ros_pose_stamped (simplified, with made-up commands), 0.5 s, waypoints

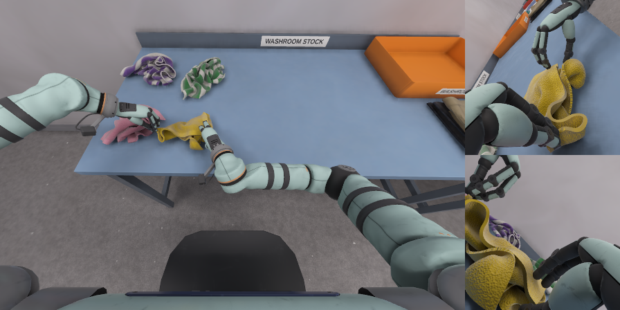R 491 91 843, 61 28 -74, 67 31 67, 30, tips 12 18 105, 18 61 106, 3 61 106. L 503 261 868, 4 -14 -99, -33 93 -14, 0, tips 13 -34 106, 18 -41 105, 4 -42 105. Base. Head 0 49. Camera 178 2 1274, 48 0 -87, 0 -100 0
right_pose: {position: {x: 0.4908, y: 0.0914, z: 0.8435}, orientation: {x: 0.504, y: 0.785, z: 0.303, w: 0.196}}
right_gripper: {position: 0.0303}
right_thumb: {thumb_x: 0.0120, thumb_y: 0.0180, thumb_z: 0.1046}
right_index: {index_x: 0.0179, index_y: 0.0607, index_z: 0.1058}
right_middle: {middle_x: 0.0030, middle_y: 0.0611, middle_z: 0.1058}
left_pose: {position: {x: 0.5033, y: 0.2606, z: 0.8676}, orientation: {x: -0.169, y: 0.983, z: -0.072, w: 0.009}}
left_gripper: {position: 0.0000}
left_thumb: {thumb_x: 0.0135, thumb_y: -0.0341, thumb_z: 0.1058}
left_index: {index_x: 0.0177, index_y: -0.0409, index_z: 0.1050}
left_middle: {middle_x: 0.0041, middle_y: -0.0419, middle_z: 0.1054}
base: {forward: 0.0000, left: 0.0000, turn_left: 0.000}
head: {pan: 0.000, tilt: 0.849}

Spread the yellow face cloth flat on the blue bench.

right_pose: {position: {x: 0.5053, y: 0.0983, z: 0.8427}, orientation: {x: 0.504, y: 0.785, z: 0.303, w: 0.195}}
right_gripper: {position: 0.0304}
right_thumb: {thumb_x: 0.0119, thumb_y: 0.0178, thumb_z: 0.1044}
right_middle: {middle_x: 0.0027, middle_y: 0.0607, middle_z: 0.1060}
left_gripper: {position: 0.0001}
left_thumb: {thumb_x: 0.0197, thumb_y: -0.0793, thumb_z: 0.0781}
left_index: {index_x: 0.0144, index_y: -0.0168, index_z: 0.0896}
left_middle: {middle_x: 0.0042, middle_y: -0.0284, middle_z: 0.0973}
base: {forward: 0.0000, left: 0.0001, turn_left: 0.000}
